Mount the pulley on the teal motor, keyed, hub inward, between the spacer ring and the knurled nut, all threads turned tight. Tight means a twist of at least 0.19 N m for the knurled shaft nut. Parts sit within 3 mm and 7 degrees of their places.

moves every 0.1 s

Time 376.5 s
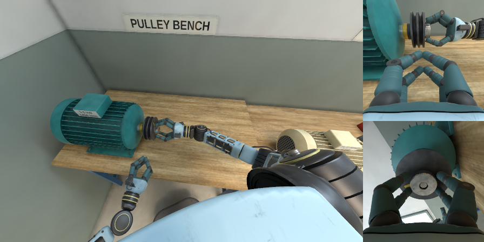C552 R472632341401500510496591460050t519467631i519533631m481533631r481467631e582608288 L460639300515510598599502485000t518504630i519491631m481493631r481506630e408603192 E478552

hold
Rt500506500i500494500m500494500r500506500
Rt500502500i500497500m500497500r500503500
Rt500506499i500491499m500491499r500509499
Rt500505500i500494500m500494500r500505500
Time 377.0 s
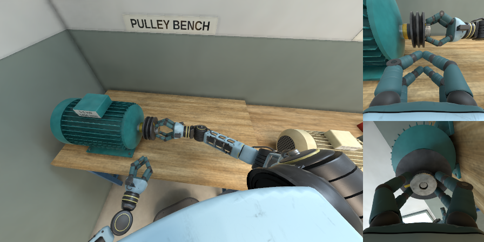C552 R472632341401500510496591460042t519471631i519529631m481530631r481471631e581608288 L460639300515510598599502485000t518504630i519491631m481493631r481506630e408603192 E478552

Rr500505500
Rt500501500i500498500m500498500r500502500
Rt500504499i500491498m500491498r500508498
Rt500508497i500485495m500484495r500515496
R500499499496500500500t500510497i500482494m500482494r500518495
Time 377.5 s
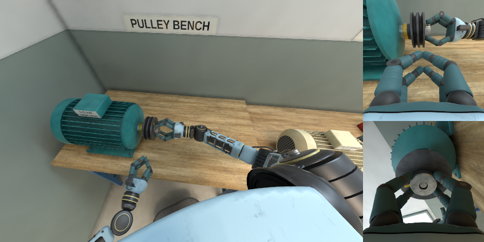C552 R472632341401500510496591459036t519474631i519526631m481526631r481474631e582608288 L460639300515510598599502485000t518504630i519491631m481493631r481506630e408603192 E478552

R500499499477500503500i500483495m500483495r500517495
R501499499456500505500
R501499499440500507500
R501499499435500508500
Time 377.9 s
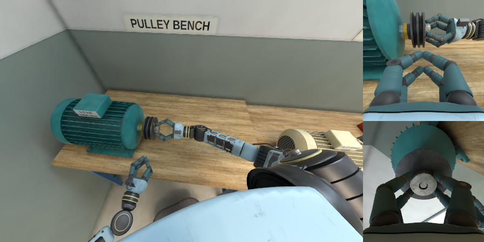C552 R472632341401500510491558419035t519474630i519526631m481526631r481474631e583606290 L460639300515510598599502485000t518504630i519491631m481493631r481506630e408603192 E478552

R501499499433500508500
R501499500433500508500
R501499500433500508500
R501499500433500508500
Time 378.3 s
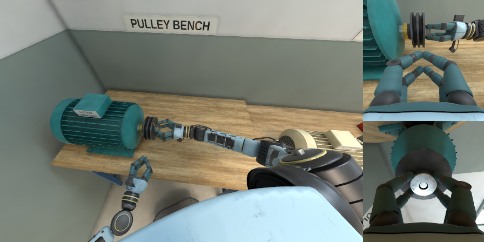C552 R472632341401500511489480403035t519474630i519525631m481526631r481474631e584603295 L460639300514510598599502485000t518504630i519491631m481493631r481506630e408603192 E478552

R501499500433500508500e503485517
R501499500433500508500
R501499500433500508500
R501499500434499508500
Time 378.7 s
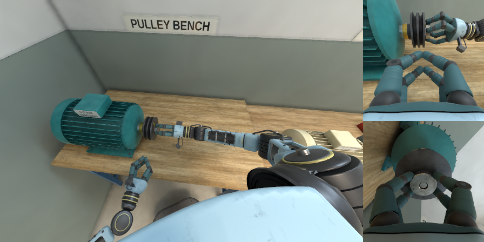C552 R472633341401500511494415448035t519474630i519525631m481526631r481474631e585598300 L460640300514510598599502485000t518504630i519491631m481493631r481506630e408603192 E478552

R501499500434499508500
R501499500433500508500
R501499500433500508500
R501499500433500508500
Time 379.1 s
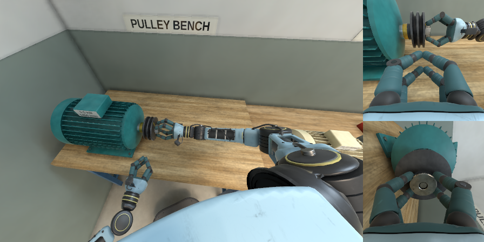C552 R472633341401500511503404527035t519474630i519525631m481526631r481474631e585594305 L460640300514510598599502485000t518504630i519491631m481493631r481506630e409603192 E478552

R501499500433500508500
R501499500433500508500
R501499499433500508500
R501500499434500508500
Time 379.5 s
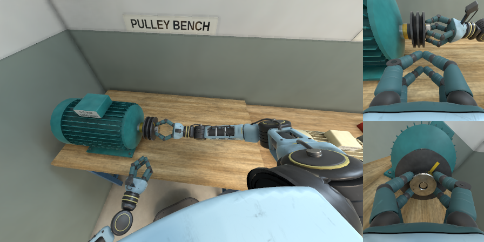C552 R472632341401501511509454588035t519474630i519525631m481526631r481474631e585590309 L460640300514510598599502485000t518504630i519491631m481493631r481506630e409603192 E478552

R501500499433500508500 Lm500503499
R501500499433500508500
R501499499433500508500 Lm500503498
R501499499433500508500
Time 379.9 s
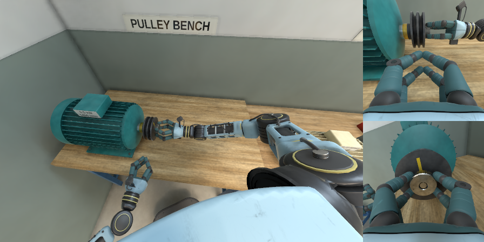C552 R472633341401500510510534594035t519474630i519525631m481526631r481474631e583586312 L460640300514510598599502485000t518504630i519491631m481493630r481506630e409603192 E478552

R501499499433500508500
R501499499437500508500
R501499499456500506500
R501499499478500503500
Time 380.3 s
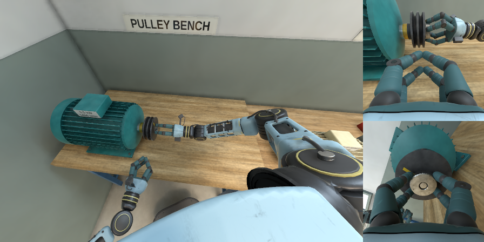C552 R472633341401500510505585552035t519474630i519525631m481526631r481474631e582584314 L460640300514510598599502485000t518504630i519491631m481493630r481506630e409603192 E478552

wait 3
Rt500507499i500488497m500488497r500512497
Rt500502499i500496499m500496499r500504499
Rt500499500i500501500m500501500r500499500
Rt500497500i500503500m500503500r500497500
Rt500495500i500505500m500505500r500495500
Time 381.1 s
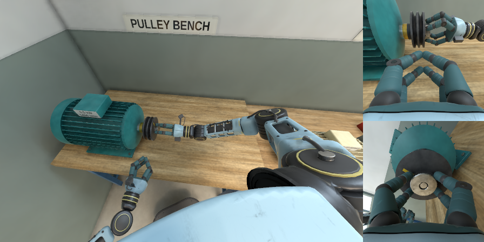C552 R472632341401500510505587550039t519472630i519528631m481529631r481472631e582584314 L460640300515510598599502485000t518504630i519491631m481493630r481506630e408603192 E478552

Rt500493500i500506500m500506500r500494500
Rt499495501i500506500
Ri500503500m500502500r500497500
R500500499503500499500r500499500
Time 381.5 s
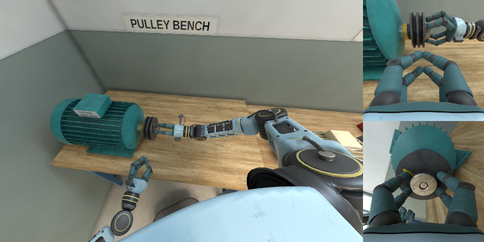C552 R472632341401500510505587550050t518467631i519533631m481533631r481467631e581584314 L460640300514510598599502485000t518504630i519491631m481493630r481506630e408603192 E478552

R500500499522500497500 Lm500504499
R500499499544500495500e502504497
R500499499561500493500
R500499499566500493500
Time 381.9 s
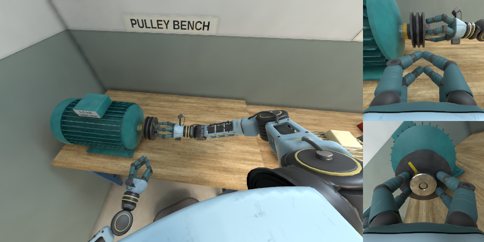C552 R472632341401500510509550586050t518466631i519533631m481533631r481467631e582585313 L460639300515510598599502485000t518504630i519491631m481493630r481506630e408603192 E478552

R500500498567500492500
R500500499567500492500
R500499499567500492500
R500499499567500492500
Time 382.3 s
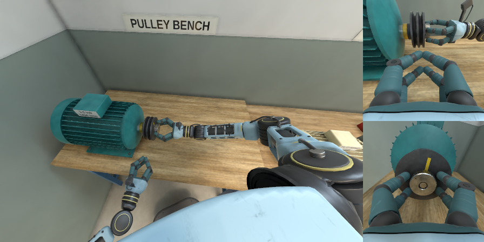C552 R472632341401501510510471595050t518467631i519533631m481533631r481467631e584588310 L460639300515510598599502485000t518504630i519491631m481493630r481506630e408603192 E478552

R500499499567500492500
R501499499567500492500
R501499499567500492500
R501499499567499492500
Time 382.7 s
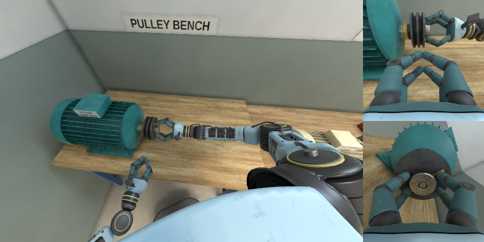C552 R472632341401500511504410543050t518467631i519533631m481533631r481467631e585592306 L460639300515510598599502485000t518504630i519491631m481493630r481506630e408603192 E478552

R500500499567500492500e500509491
R500500499567500492500
R500500499567500492500
R500499499567500492500
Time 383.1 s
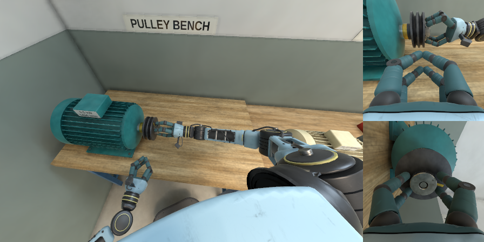C552 R472632341401500511496407464050t518467631i519533631m481533631r481467631e585596303 L460640300515510598599502485000t518504630i519491631m481493630r481506630e408603192 E478552

R500499499567500492500
R501499499567500492500
R501500499567500492500
R500499499567500492500
